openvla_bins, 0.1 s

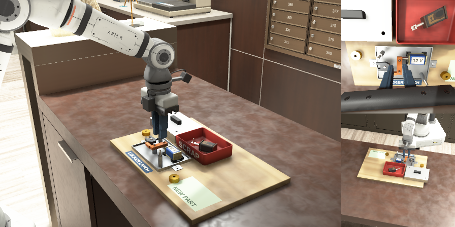R -29 52 1078, 2 91 40, 61 31 -73, 20. Camera 560, -2 -91 -40

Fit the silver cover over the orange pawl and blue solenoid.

132 118 139 127 93 113 69
